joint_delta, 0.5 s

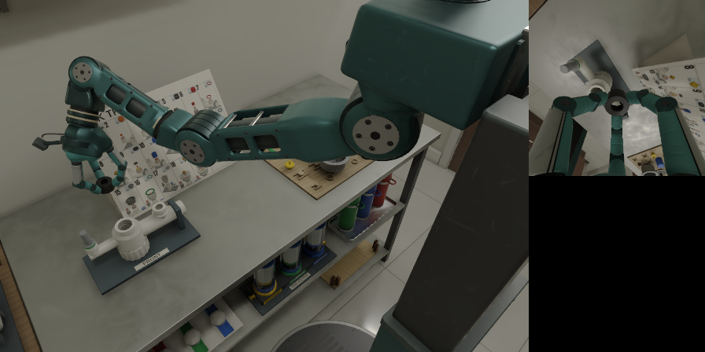R joints -27 61 55 43 -110 107, 551 321 208, 0 0 -100, 47 -88 0, 32, tips 0 -24 152, 21 12 152, -21 12 152. Torso joints 654. Base. Camera -164 406 783, 58 -45 -68, -62 -78 -2

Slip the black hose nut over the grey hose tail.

R403521415495527431485t500507497i490494496m510494496 B500500500
